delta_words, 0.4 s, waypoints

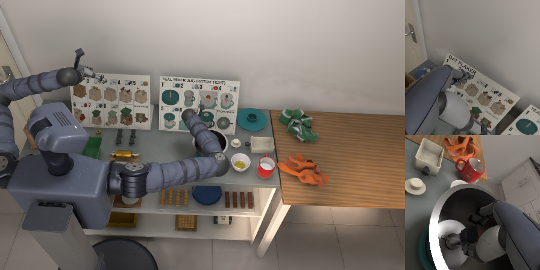R 99 1336 993, 1 100 0, 91 -1 -41, 25, tips 15 26 124, 24 66 125, 6 66 125, -11 43 56, -22 41 51. L -411 1010 1128, 61 66 44, 69 -17 -70, 96, tips 15 12 123, 21 -106 124, 4 -106 125, -13 -107 122, -28 -104 102. Base. Camera 1460, 4 78 63, 100 -5 0

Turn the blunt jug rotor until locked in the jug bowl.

R right 1 near 1 tipaway 0 open 8t500496500i500505500m499504500r501500500l500500500 L right 0 B500500500
